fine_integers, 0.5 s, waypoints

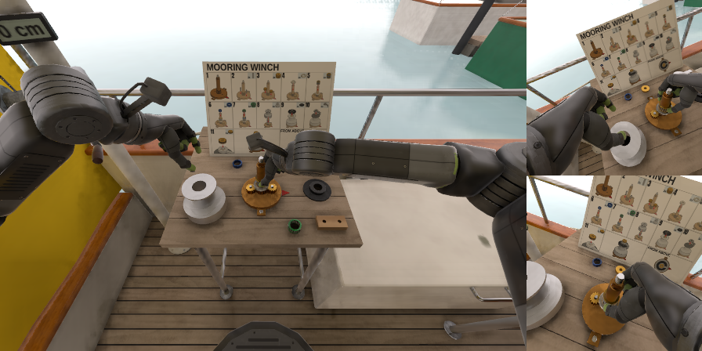R 517 4 72, 0 39 -92, 100 0 0, 18, tips 15 23 124, 15 67 125, 7 45 63, -10 43 56, -22 42 51. L 485 159 174, 0 -34 -94, -100 -1 0, 28, tips 15 -17 124, 15 -77 125, 6 -44 74, -10 -40 66, -21 -39 60. Base. Head 0 38. Camera 156 1 471, 68 0 -74, 0 -100 0
51745,374,7157,-19980,-20064,-4051,1755,1484,2335,12443,1540,6683,12531,675,4495,6261,-998,4285,5591,-2182,4156,5075,48491,15899,17428,20389,-20229,3604,2818,1479,-1726,12401,1507,-7706,12538,613,-4382,7429,-996,-4023,6611,-2142,-3923,5970,0,0,0,20,6714

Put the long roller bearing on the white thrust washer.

51724,195,7110,-19982,-20064,-4056,2146,1495,2101,12451,1519,6938,12573,674,4473,6329,-990,4243,5596,-2140,4133,5103,53055,14322,13554,21422,-19112,4049,2833,1461,-1723,12396,1495,-7725,12539,611,-4385,7484,-1002,-4050,6650,-2080,-3855,6006,1,3,0,45,6722
